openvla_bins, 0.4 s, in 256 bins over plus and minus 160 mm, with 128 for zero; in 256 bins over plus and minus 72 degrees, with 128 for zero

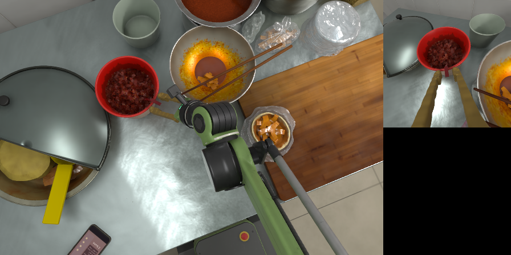R -93 -67 890, -56 -20 80, 51 -85 15, 29. Camera 1841, 1 -15 -99

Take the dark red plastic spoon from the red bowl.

128 128 128 128 128 128 0
